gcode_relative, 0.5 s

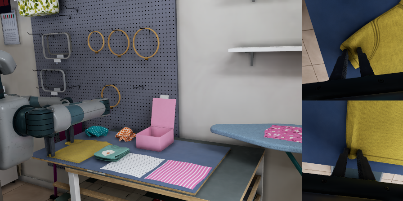R 411 102 26, 0 0 -100, -2 -100 0, 24. L 640 165 27, 0 0 -100, -2 -100 0, 25. Base. Camera -768 -1228 657, 86 47 -20, 47 -88 -4

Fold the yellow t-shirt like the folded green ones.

T1 G91 G1 X-0.2 Y-0.3 Z-0.4 A-0.3 B0.1 C0.0 S18.5
T2 G91 G1 X0.3 Y0.7 Z0.1 A0.0 B0.0 C0.0 S19.1
